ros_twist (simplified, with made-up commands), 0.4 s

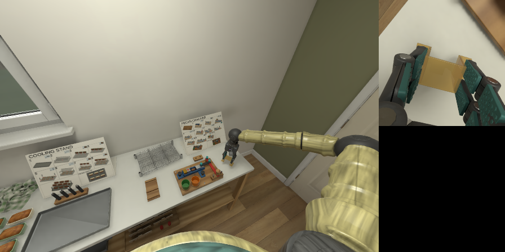R 643 -499 96, 0 0 -100, 81 58 0, 50. Base. Camera 133 -28 865, 77 -24 -60, -30 -95 0

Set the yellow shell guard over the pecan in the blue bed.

twist: {linear: {x: 0.013, y: 0.186, z: 0.118}, angular: {x: 0.01, y: 0.00, z: -0.37}}
gripper: {position: 0.046}
cmd_vel: {linear: {x: 0.000, y: 0.000}, angular: {z: 0.000}}
